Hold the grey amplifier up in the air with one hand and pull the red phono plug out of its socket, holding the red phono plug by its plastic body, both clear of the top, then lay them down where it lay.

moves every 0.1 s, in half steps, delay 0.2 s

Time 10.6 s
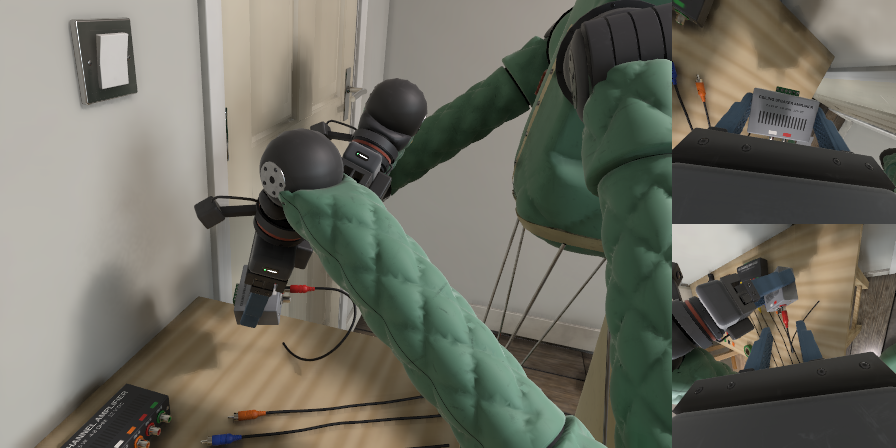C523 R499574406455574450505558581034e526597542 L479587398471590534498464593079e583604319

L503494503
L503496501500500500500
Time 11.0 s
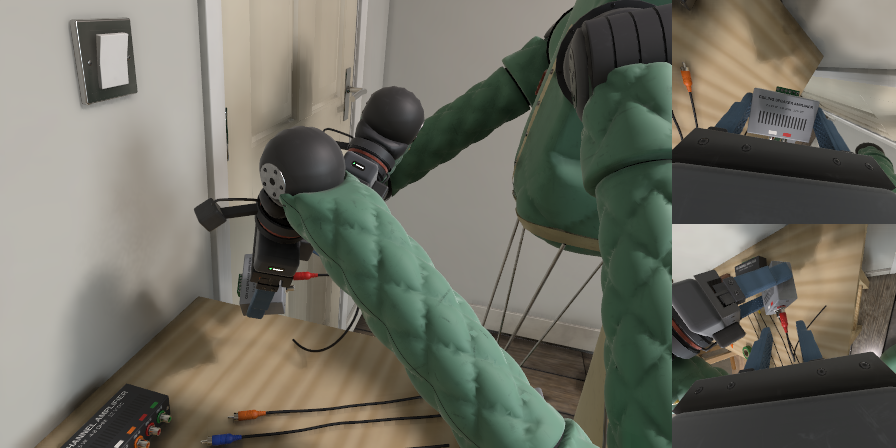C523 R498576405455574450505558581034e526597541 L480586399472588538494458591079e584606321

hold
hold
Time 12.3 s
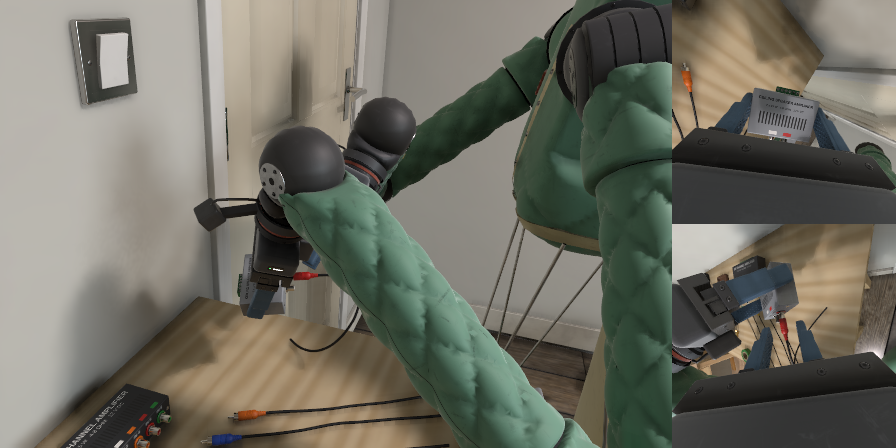C523 R495581402456574450505558581034e527598540 L480586399472588538494458591079e583606321

R496506495e501500493
Re500498496
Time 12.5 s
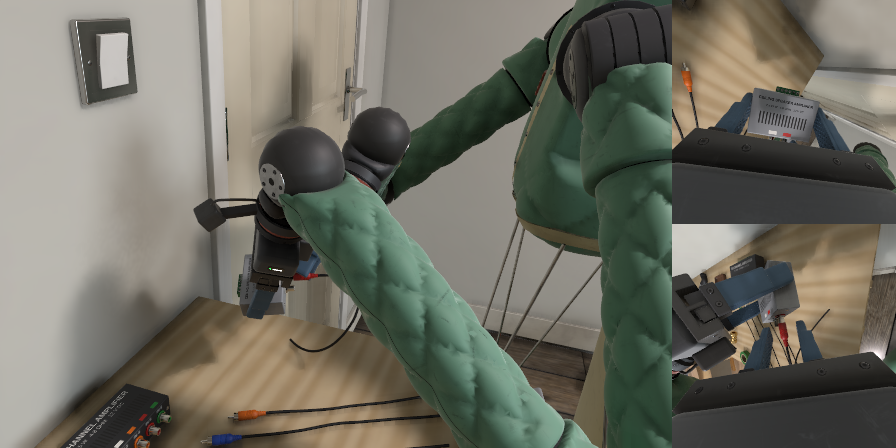C523 R494583400456574450505558581034e527599539 L480586398472588538494458591079e583606321

hold
R503496501500500500466
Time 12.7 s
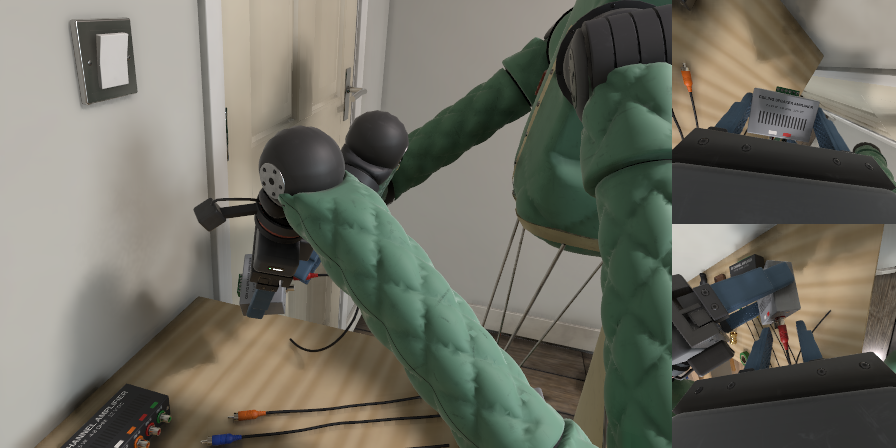C523 R493584400456574450505558581034e528599539 L480586399472588538494458591079e583606321

hold
hold
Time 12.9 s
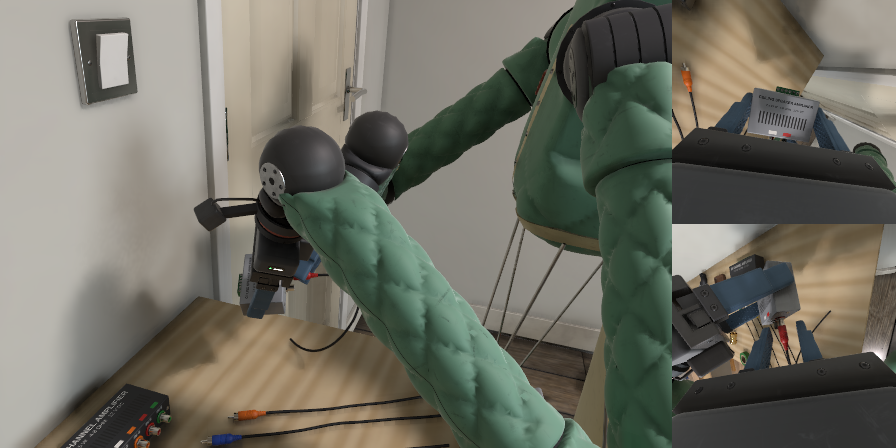C523 R493584400456574450505558581034e528599539 L480586399472588538494459591079e583606321

hold
hold
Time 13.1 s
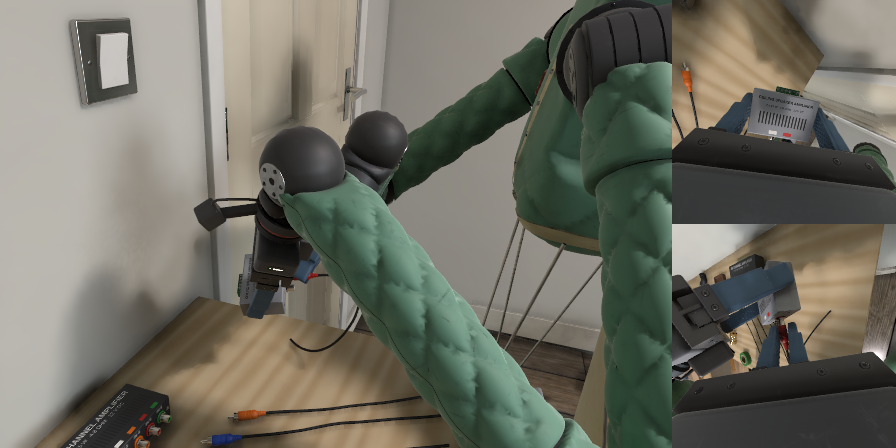C523 R493583400456574450505558581010e527599539 L480586399472588538494458591079e583606321

hold
hold
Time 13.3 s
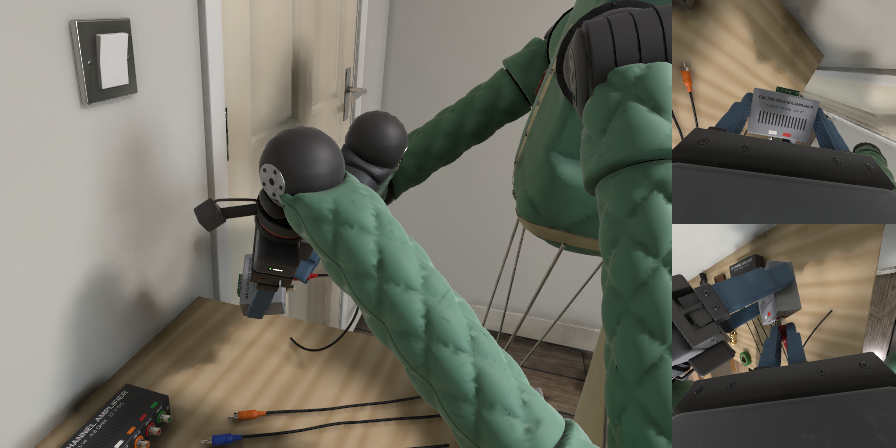C523 R493583400456574450505558581010e527599539 L480586399472588538494458591079e583606321

hold
R505496502
R510496502
R516496501
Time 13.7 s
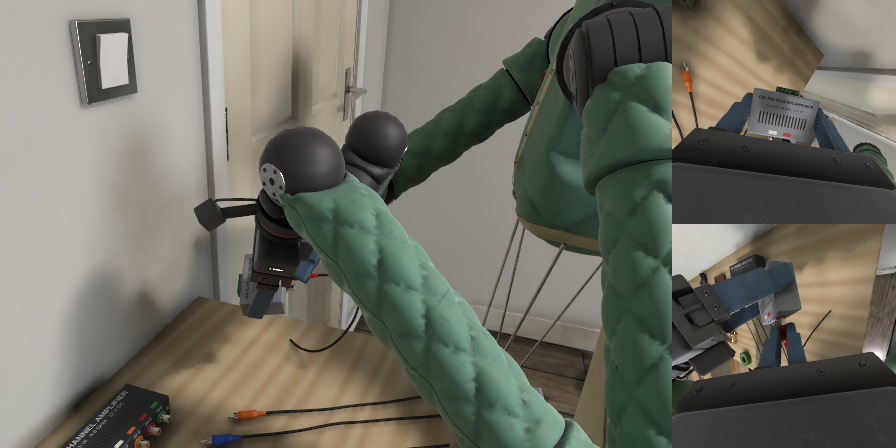C523 R493583400456574450505558581010e527599539 L480586399472588538494458591079e583606321

R521494503
R528494503
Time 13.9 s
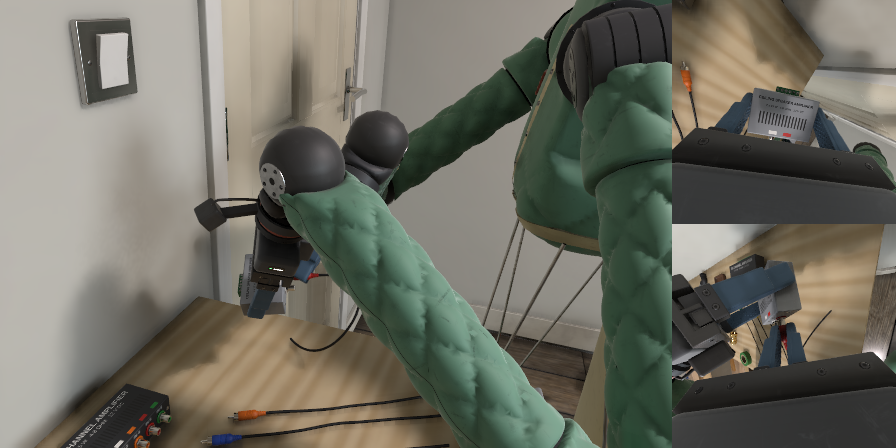C523 R494583400455574450505558581010e528599539 L480586399472588539494458591079e584606321

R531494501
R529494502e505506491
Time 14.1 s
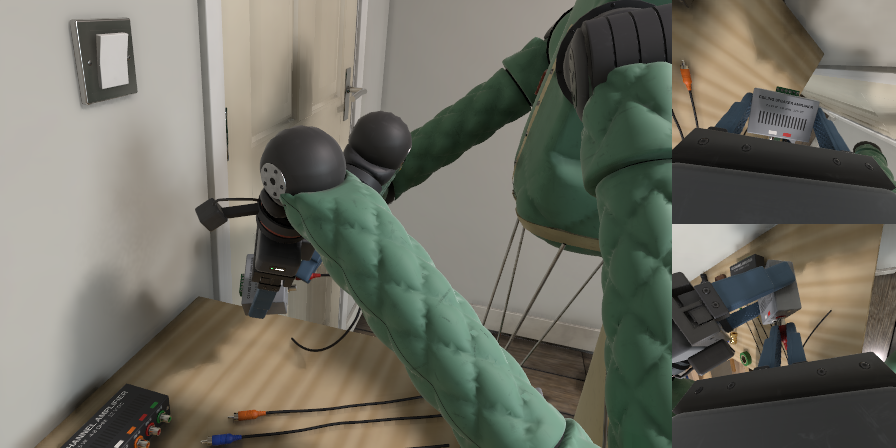C523 R494583400455574450505558581010e528599539 L480586399473588539495458591079e584606321

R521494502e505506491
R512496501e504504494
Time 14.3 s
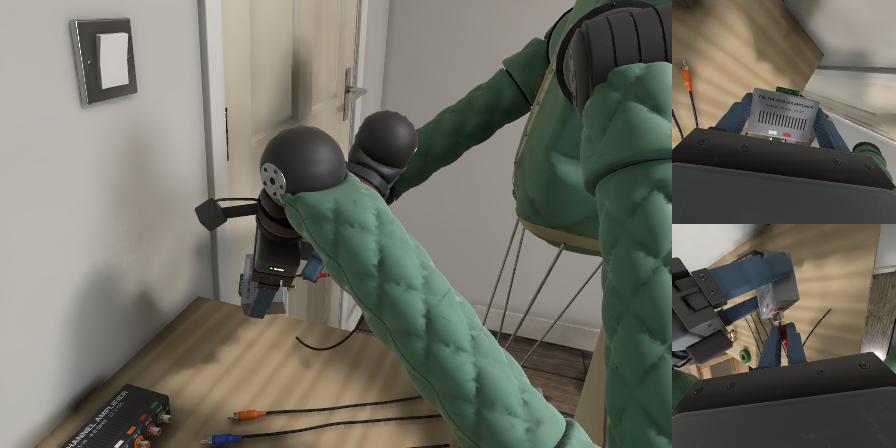C523 R497583400455574450505558581010e528600539 L480586399472588538494458591079e583606321

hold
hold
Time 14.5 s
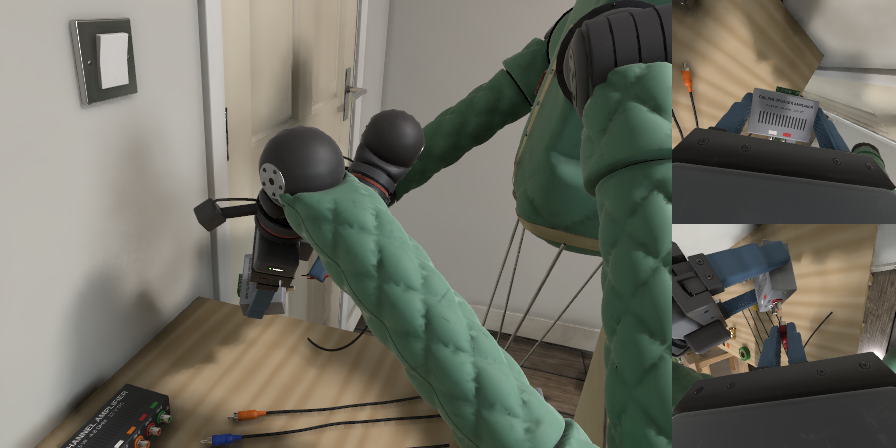C523 R499583400456574450505558581011e529601538 L480586398472588538494458591079e583606321

hold
hold
